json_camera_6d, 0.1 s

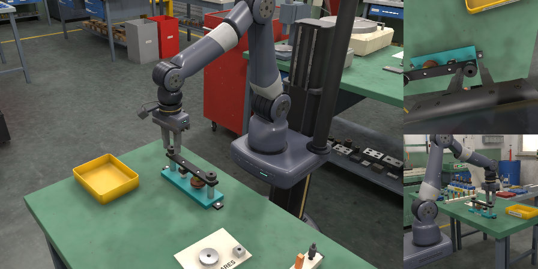R -90 37 1032, 0 86 50, -74 -34 58, 36. Base. Camera 1475, 1 -86 -51
{"arm": {"position": [-0.090, 0.037, 1.032], "rotation": [-0.670, 0.373, -0.642, -0.742, -0.339, 0.578], "gripper": 0.036}, "base": [0.000, 0.000, 0.000]}

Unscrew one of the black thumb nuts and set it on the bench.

{"arm": {"position": [-0.090, 0.038, 1.031], "rotation": [-0.668, 0.374, -0.643, -0.744, -0.338, 0.576], "gripper": 0.000}, "base": [0.000, 0.000, 0.000]}
